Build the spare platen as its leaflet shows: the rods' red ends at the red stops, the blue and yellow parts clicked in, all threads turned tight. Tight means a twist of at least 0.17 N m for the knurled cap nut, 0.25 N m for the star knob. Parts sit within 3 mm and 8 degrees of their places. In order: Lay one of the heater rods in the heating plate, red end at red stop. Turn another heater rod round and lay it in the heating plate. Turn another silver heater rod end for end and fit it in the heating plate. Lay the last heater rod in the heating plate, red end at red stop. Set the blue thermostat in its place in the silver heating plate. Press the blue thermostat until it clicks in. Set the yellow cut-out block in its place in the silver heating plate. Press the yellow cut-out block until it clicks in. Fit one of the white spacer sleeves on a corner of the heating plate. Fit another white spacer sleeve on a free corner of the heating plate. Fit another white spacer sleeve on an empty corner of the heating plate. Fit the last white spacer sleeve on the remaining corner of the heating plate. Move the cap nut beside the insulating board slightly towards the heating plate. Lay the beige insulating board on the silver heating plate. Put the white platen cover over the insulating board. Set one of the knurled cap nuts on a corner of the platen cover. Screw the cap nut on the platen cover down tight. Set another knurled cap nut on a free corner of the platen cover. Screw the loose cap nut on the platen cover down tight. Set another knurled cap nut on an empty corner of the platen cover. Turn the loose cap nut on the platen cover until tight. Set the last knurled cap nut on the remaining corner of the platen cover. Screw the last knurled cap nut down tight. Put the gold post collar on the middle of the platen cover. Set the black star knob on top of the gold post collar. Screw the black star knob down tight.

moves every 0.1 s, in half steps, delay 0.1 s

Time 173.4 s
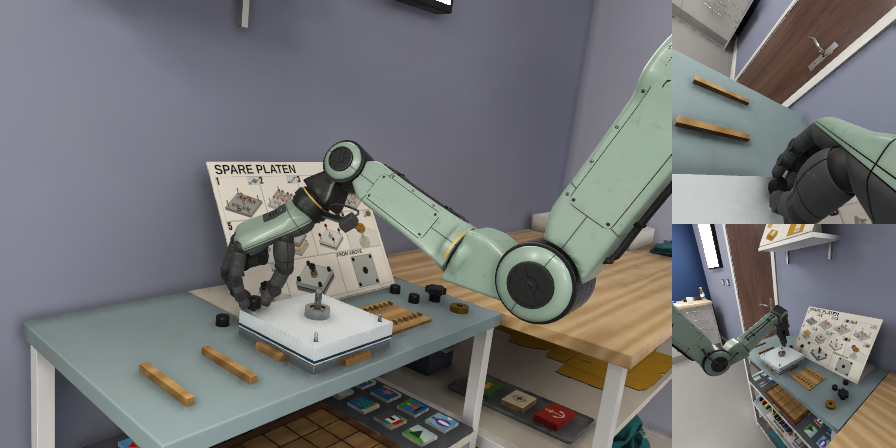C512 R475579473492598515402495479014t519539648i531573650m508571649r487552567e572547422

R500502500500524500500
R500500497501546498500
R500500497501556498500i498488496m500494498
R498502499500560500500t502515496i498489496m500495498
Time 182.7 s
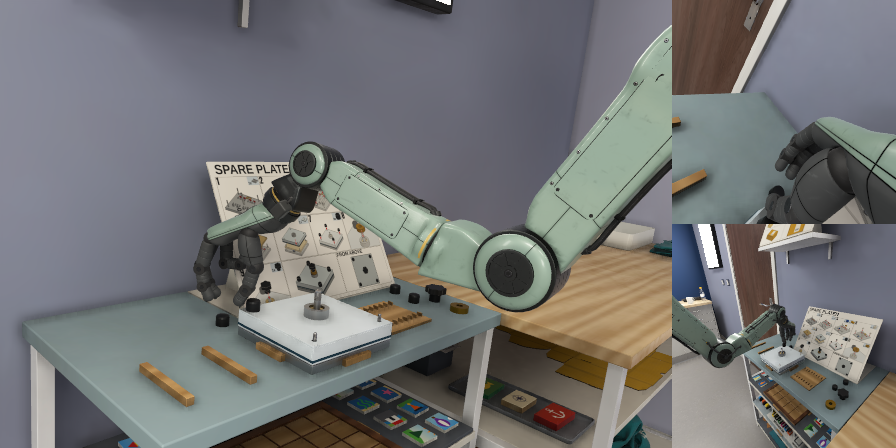C512 R465580478496600501405496532032t520535647i531586650m509586650r487549579e565544423

R529498504t497495501
R527500493t499494501
R523502482t501493501
R514502473t503492501
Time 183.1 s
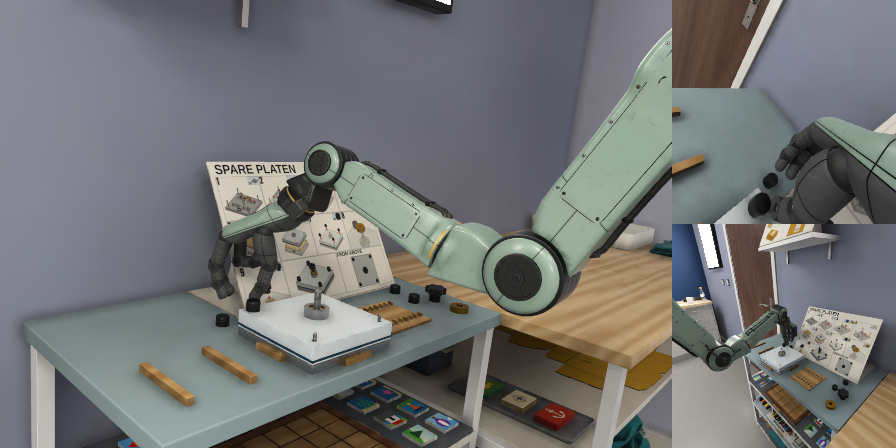C512 R470580478496600501405496532033t515533647i531586650m509586650r487549579e569546422

R501500468t505491502
R489502467t508494501
R476502475t509498501
R469500488t508503500
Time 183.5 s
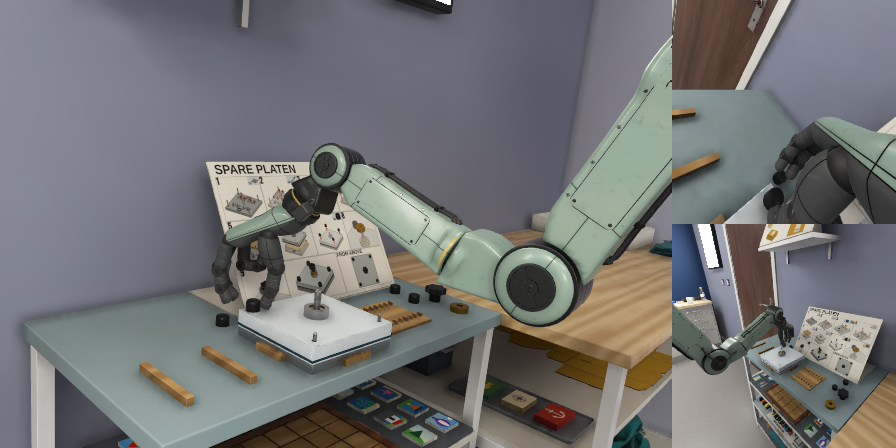C512 R470580472496600501405496532046t517520649i531586650m509586650r487549579e569547419

R469498502t504505500
R472500515t501507500
R482500524t498507499
R492500531t496508499
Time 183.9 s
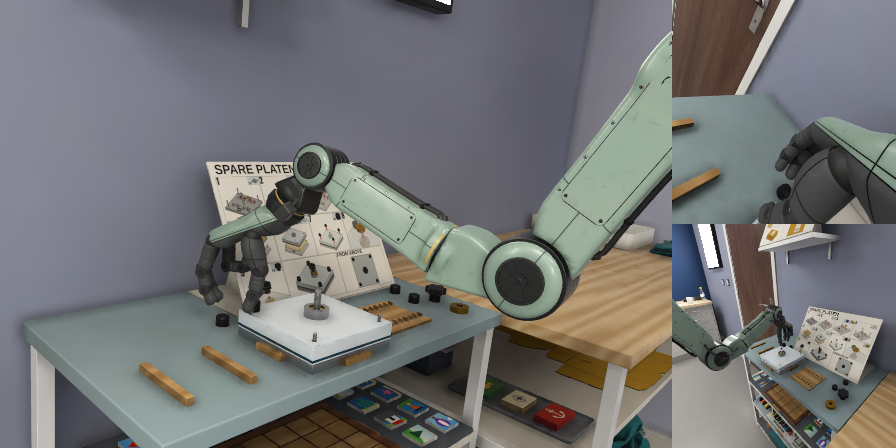C512 R464580473497600501405496532044t527522650i531586650m509586650r487549579e565545421

R508502533t492506499
R521502530t490502500
R530502517t491497500
R533500502t494494501
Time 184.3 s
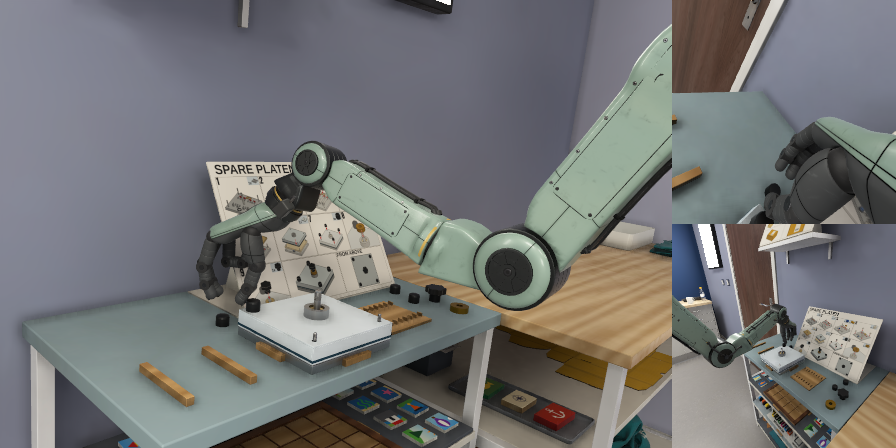C512 R465580479496600501405496532033t520534648i531586650m509586650r487549579e566544424

R529500487t497493501
R521500478t500493501
R508500471t502493501
R498502469t505495500
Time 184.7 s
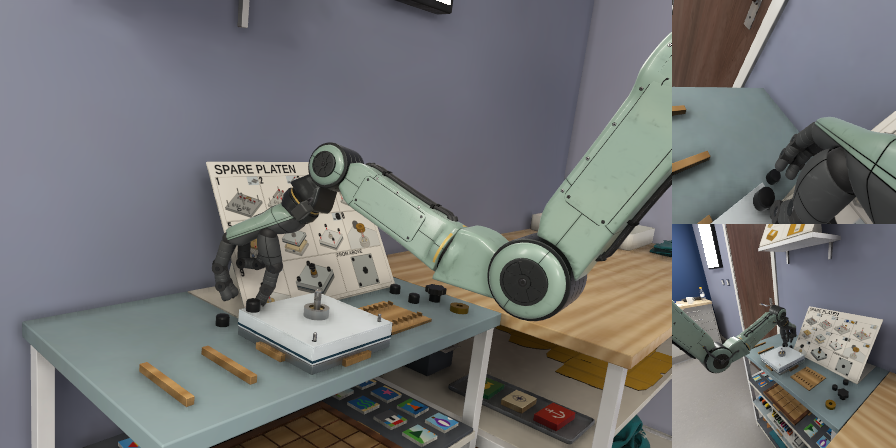C512 R471580476496600501405496532041t513526648i531586650m509586650r487549579e570547420

R485502472t507498500
R474498481t507501500
R467498494t506504500
R466500505t504507500
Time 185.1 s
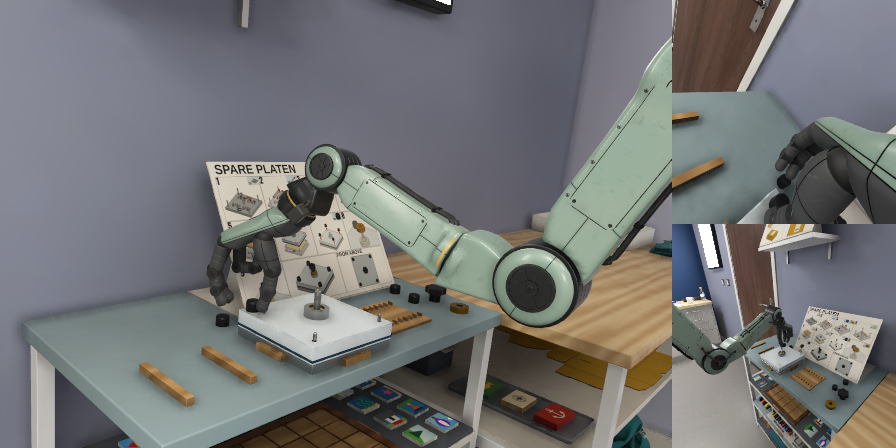C512 R468580471497600501405496532048t519518649i531586650m509586650r487549579e568546419

R474500518t501510499
R482500529t499511499
R495500534t495511499
R510500534t492506499
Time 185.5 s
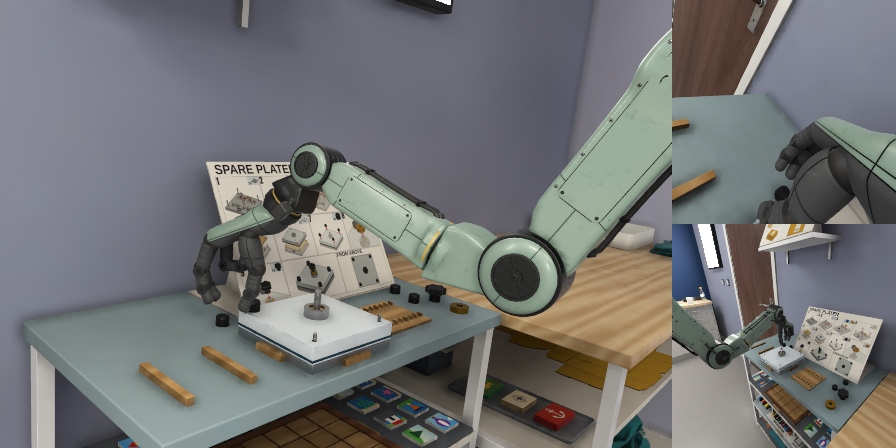C512 R463580475497600501405496532036t527531648i531586650m509586650r487549579e564544422

R524500525t490501500
R532500513t492496500
R531500498t494493501
R525500486t498492501
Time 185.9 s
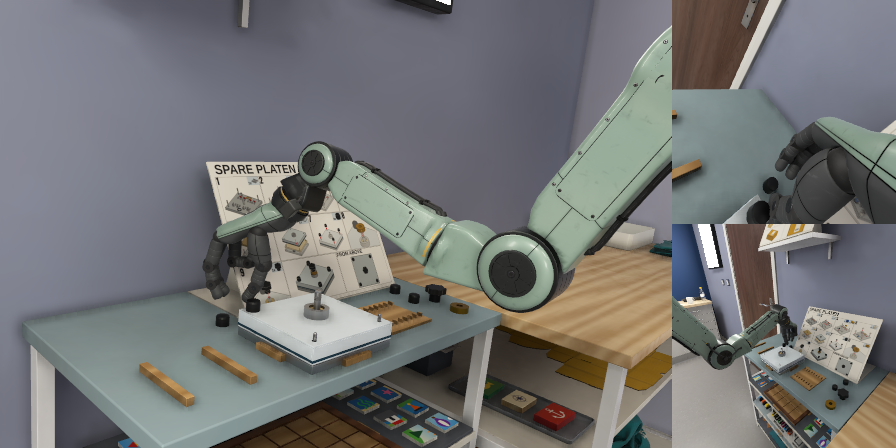C512 R468580479496600501405496532032t517534647i531586650m509586650r487549579e567545423

R518500476t500492502
R507500473t503492502
R500500480t506494501
R499500492t507498501
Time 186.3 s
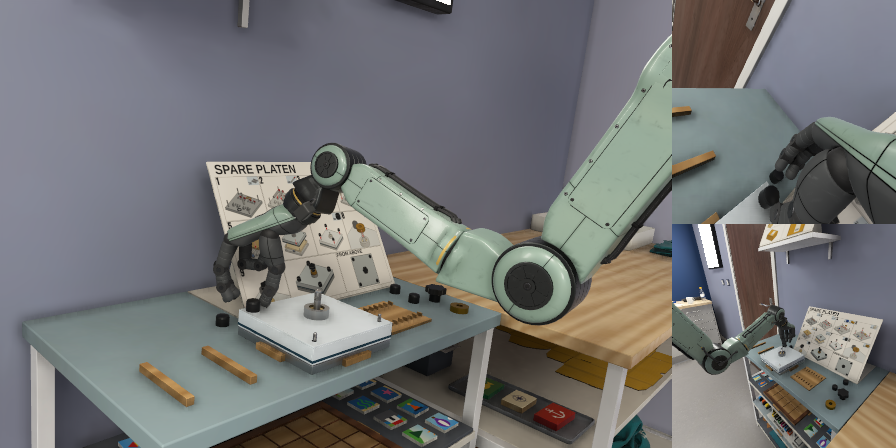C512 R471580475496600501405496532042t514524649i531586650m509586650r487549579e570547420

Rt506500500
Rt505502500
Rt503503499
R507500500t502504499
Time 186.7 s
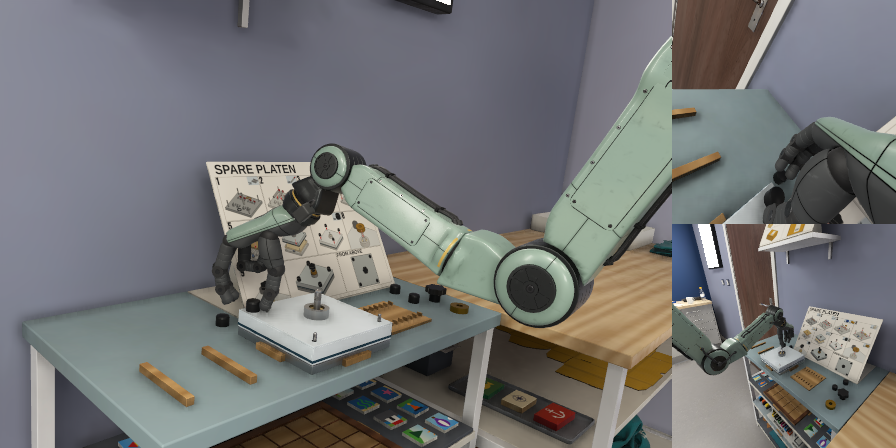C512 R471580474496600501405496532044t520522649i531586650m509586650r487549579e570547420

R516500499500498500500t502505499
R515502496500494500500t501504500
R510504493503486500500t499501500i500498500m500498500
R506502495506466499500t498503500i500496500m500496500
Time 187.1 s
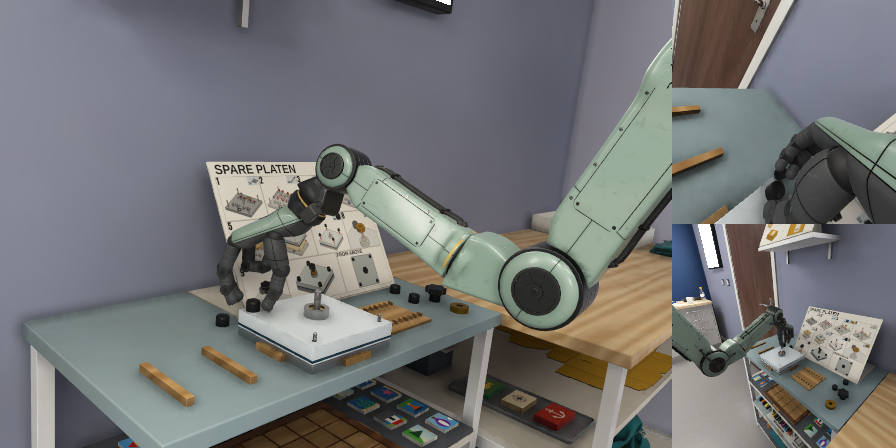C512 R474580473496600501404496528040t522527648i531586650m509586650r487549579e572548419

R501500498508448499500i500498500m500498500
R500502500508452499500t500514498i499493499m499493498r500500498
R500500500506464499500t502526493i499487496m499488495r500500496
R500500500503480500500t503533489i498482495m499483494
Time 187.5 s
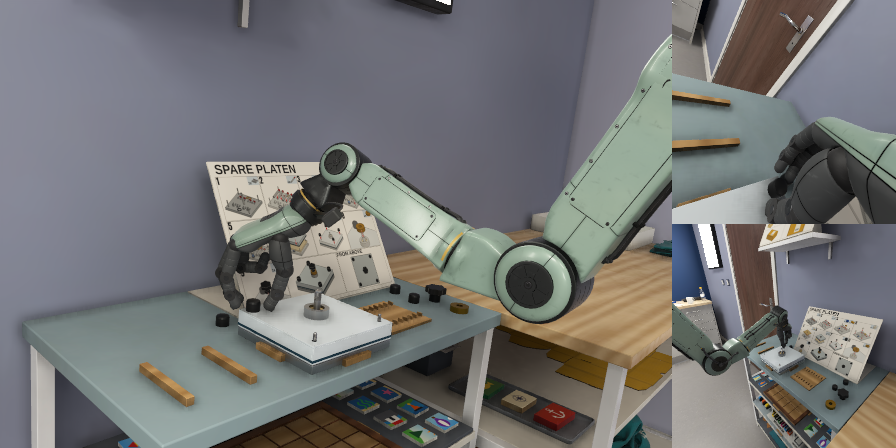C512 R474580473496600506400496496026t520535648i530580650m508580649r487549578e570546423

Rt502527490r500500496
Rt502526490i499487497m500491498r500500497
Rt502527490i498486496m500491497r500500497
Rt502529489i498486496m500490497r500501497
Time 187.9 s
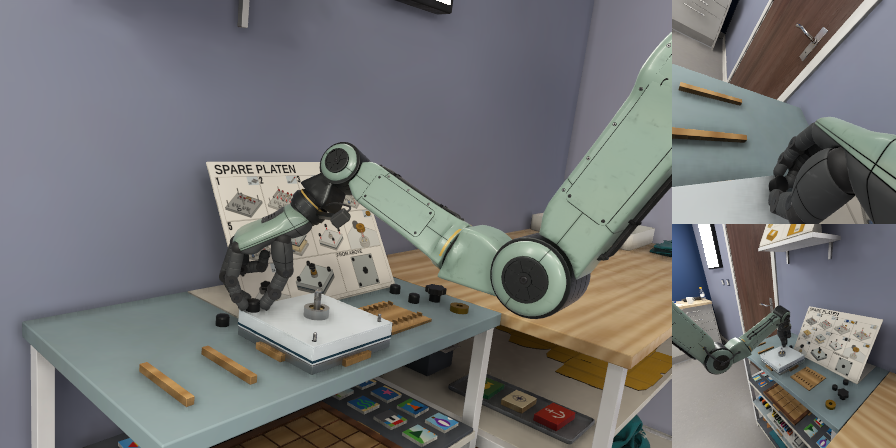C512 R475581473496600507401496490014t521540647i530574649m508571647r487549573e570546424

Rr500501497
Rr500501497
R496500499500506500500
R496500499498528499500i498486495r500501498
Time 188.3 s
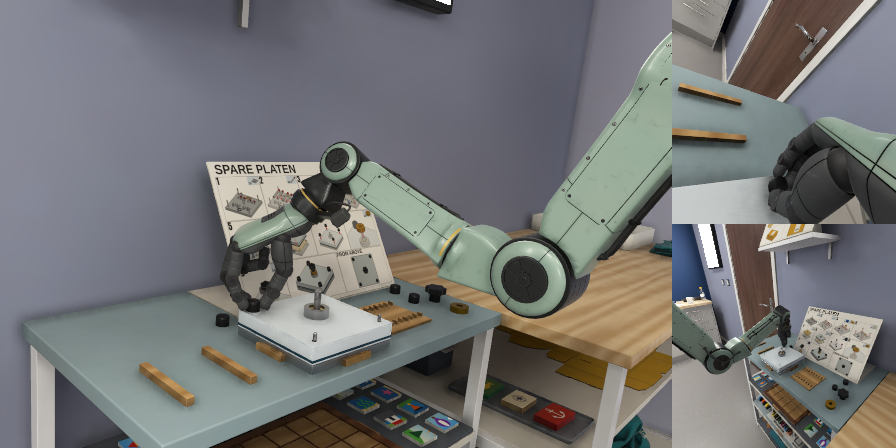C512 R475580473496600507401496490014t521539647i530573649m508571647r487550570e570546423

R496500499498554499500
R496500499500566500500
R497500500502568501500r500501499
R497500500502568501500
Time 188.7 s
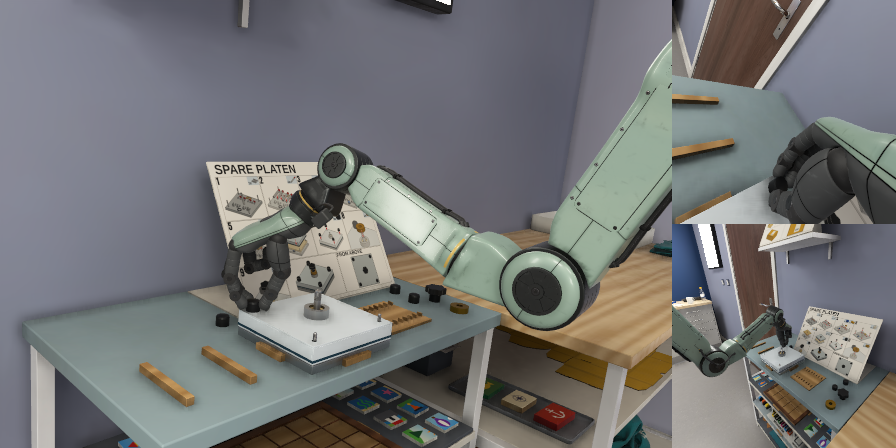C512 R475580473499600507404497529014t520539647i530573649m508571648r487551568e573549416

R496500502502566501500
R496500502502566501500
R498500503500568500500t507530488m499489495
R498500503500568500500
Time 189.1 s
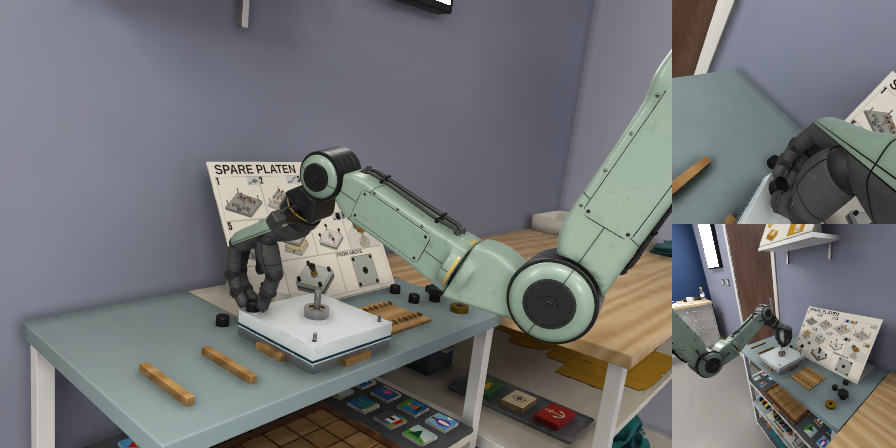C512 R475580473502600507429497571014t517539647i530573649m508572648r487551568e570549412

R498500503501570498500
R498500503501574498500
R499500504503576500500
R499500504503580500500t510530488
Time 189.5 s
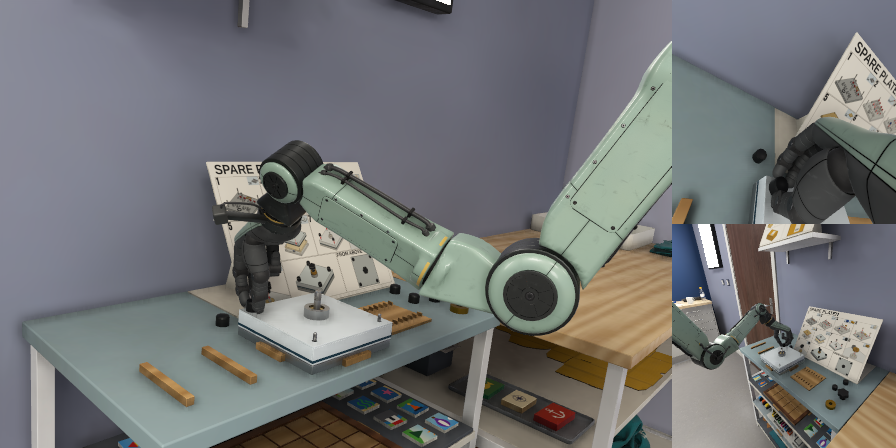C512 R475581472505600504475497597013t516540647i530572649m508571648r487551568e559545412

R499500504500584500500
R502498504500578500500
R502498504501548498500t513530488
R502498504501518498500
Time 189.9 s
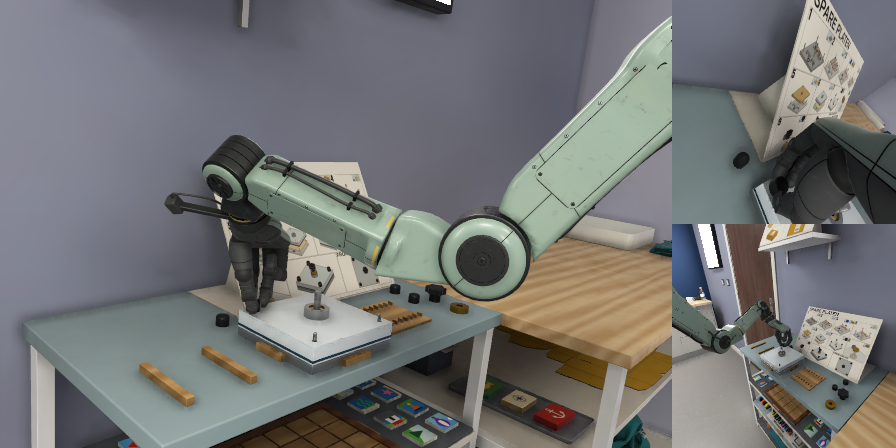C512 R474581472507600501529497596013t515540647i531572648m508571648r487551568e546536414

hold
hold
R502498504500532500500t515530488
R502498504500562500500
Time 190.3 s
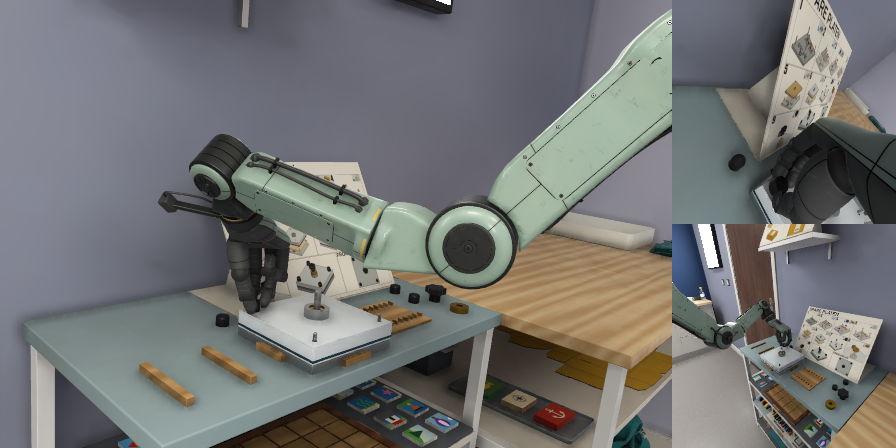C512 R474581472508600500534497594012t515540647i531572649m508571648r487551568e543534415

R502498504503560500500
R502496504503532500500
Rt517530487i497487495m499489494
hold
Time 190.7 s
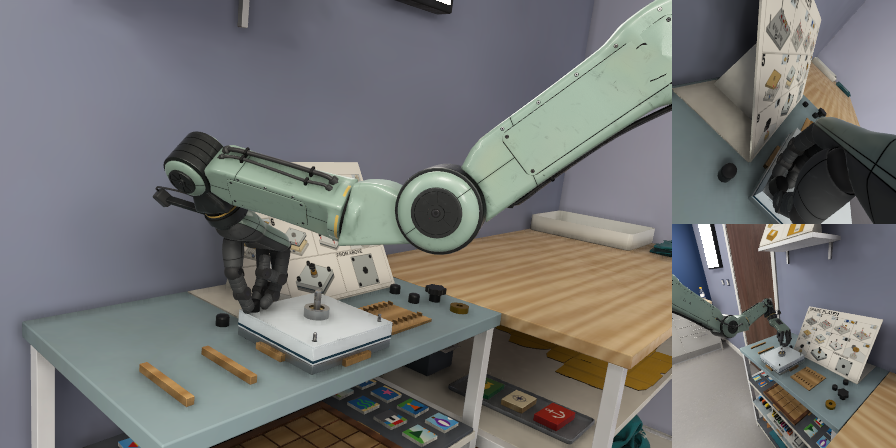C512 R474581472508600498562496579012t515541647i531572649m508571648r487551568e536527418

hold
R501496506t510516495i498492497m500494498
R499496504t500501500i500498500m501500501
Rt500499501i500499500m501501501
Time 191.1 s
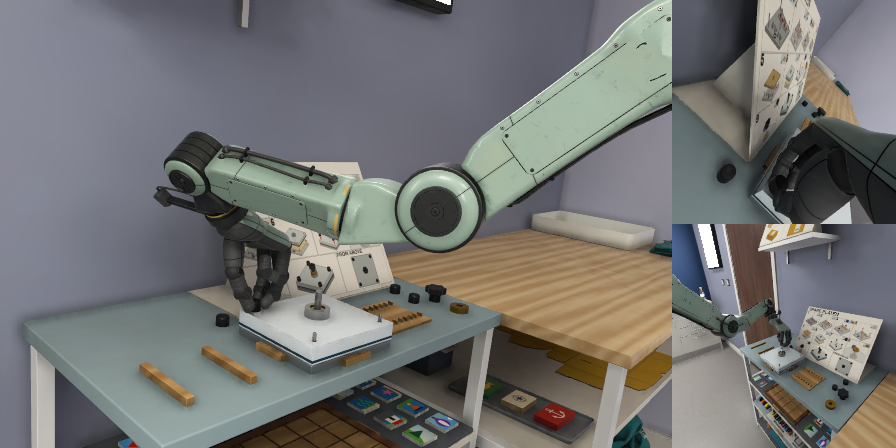C512 R475581473508600498562496579012t515541647i531573649m507570647r487551568e536527418

Rt500499500i499500500m500501500
R499490502500488500500t501499499i499500499m500501499
R497480500500472500500t501499499i500501499m500501499
R500476500500464500500t501496500i500504500m500505500
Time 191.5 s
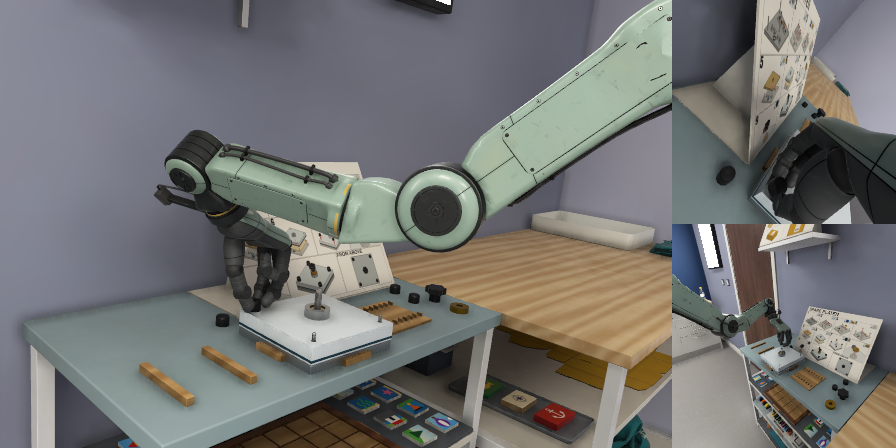C512 R474579473508600499557496582016t514538647i531574649m507572647r487551568e538529417

R503476500500466500500t502496501m500505501r500498505
R505472504502480501500t503493502i500508501m501509502r500499506
R509468509t503492502i500508501m501508502r500499507
R525476530500504500500t503494501i500505501r500499507
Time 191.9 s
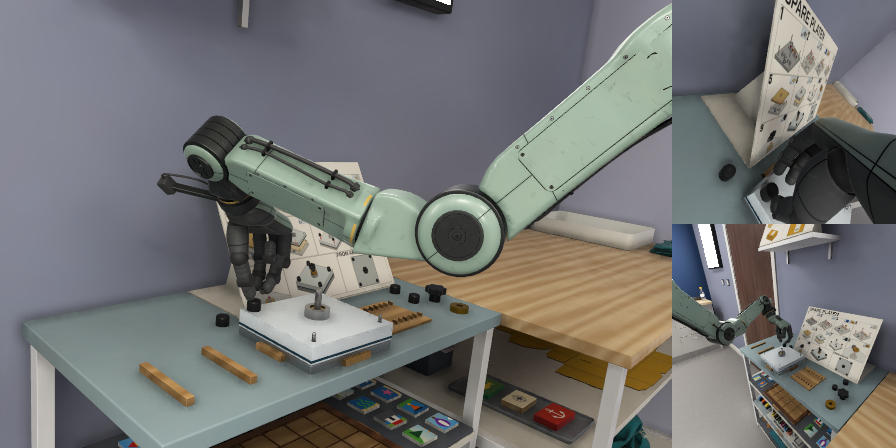C512 R475572474507600501539496592031t517531648i531582650m508581649r487550573e543533416

R546488553500510500500i500502500m500504500
R565500574502514501500m500502500r500499504
R576508589502514501500
R581514596502516501500
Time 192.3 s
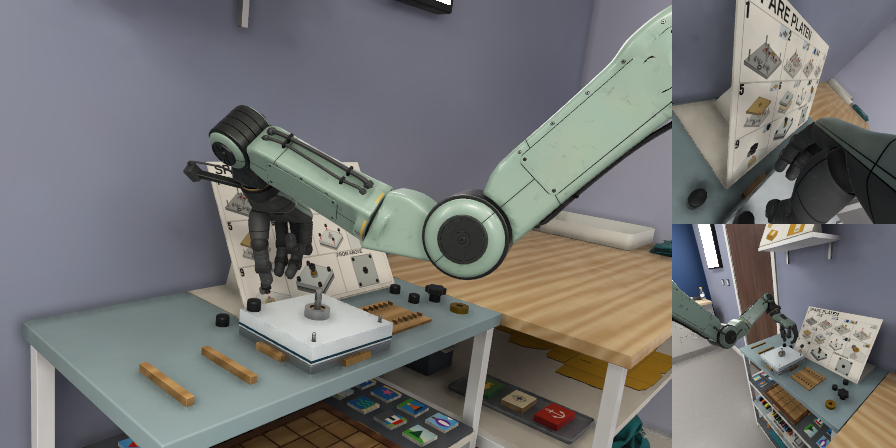C512 R486571487507600501546496588037t519528648i531584650m508585649r487549579e549536422

R581514596503516502500t500499500
R581514596503516502500
R583514594502516501500
R584512595502516501500
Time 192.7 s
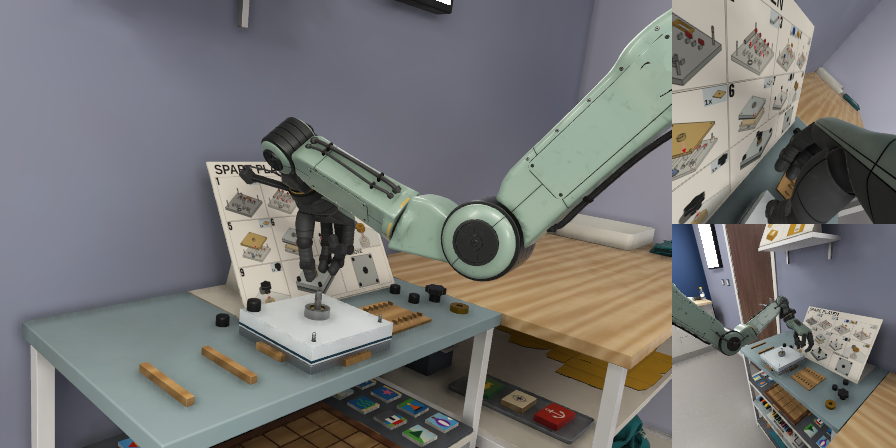C512 R507574510505600501558497581038t519528648i531584650m508585649r487549579e556537431

R583512597503516502500
R581514596503514502500
R581512596504514501500
R581512596504516501500
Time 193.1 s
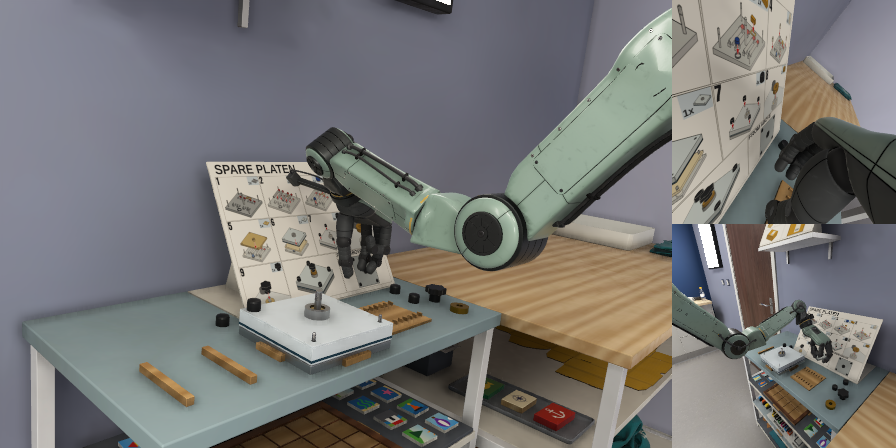C512 R523577529504600501566497575038t519528648i531584650m508585649r487549579e562535442

R579514592503516502500
R565518577502512501500
R548520557502510501500
R527524531
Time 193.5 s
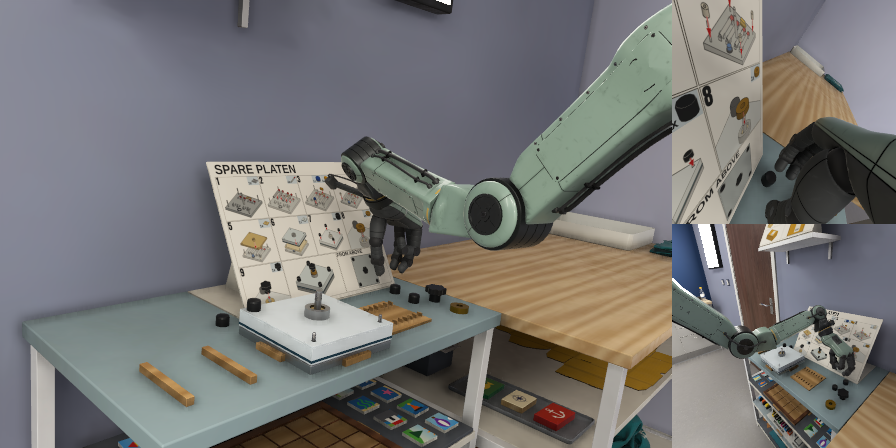C512 R539581547503600501574497568038t519528648i531584650m508585649r487549579e566530452

R509524511503502500500
R500514503
hold
hold
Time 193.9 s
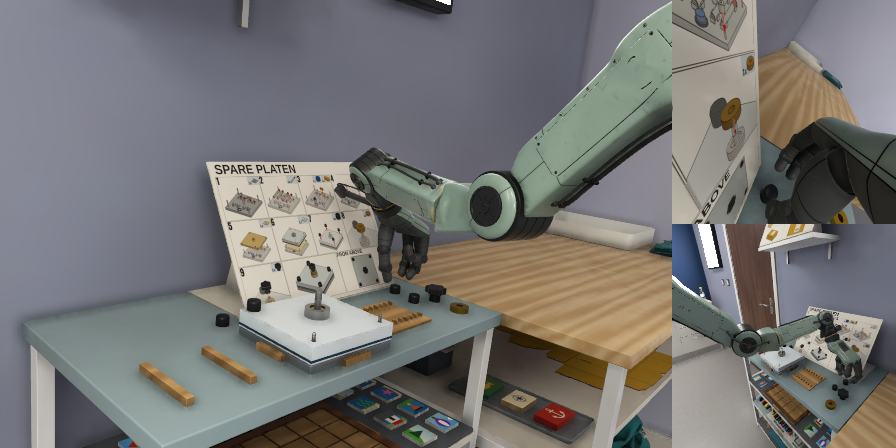C512 R542585550503600502575496566038t519528648i531584650m508585649r487549579e567530453

hold
R498516499
R500532497t500501500i500499500m500499500
R501534498t500505500i500496500m500496500
